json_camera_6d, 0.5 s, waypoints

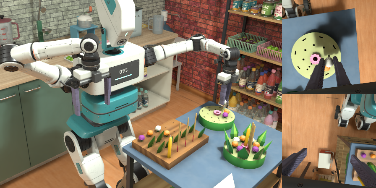R -189 49 1297, -3 89 46, 75 -28 60, 128. L 429 37 1712, -3 89 46, 72 -30 63, 25. Base. Camera 1752, 3 -89 -46
{"right": {"position": [-0.189, 0.049, 1.297], "rotation": [-0.661, -0.362, 0.657, 0.750, -0.285, 0.597], "gripper": 0.128}, "left": {"position": [0.429, 0.037, 1.712], "rotation": [-0.698, -0.350, 0.625, 0.716, -0.301, 0.630], "gripper": 0.025}, "base": [0.000, 0.000, 0.000]}

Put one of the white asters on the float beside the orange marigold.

{"right": {"position": [-0.189, 0.049, 1.297], "rotation": [-0.661, -0.362, 0.657, 0.750, -0.285, 0.597], "gripper": 0.128}, "left": {"position": [0.428, 0.052, 1.720], "rotation": [-0.698, -0.350, 0.625, 0.716, -0.301, 0.630], "gripper": 0.025}, "base": [0.000, 0.000, 0.000]}
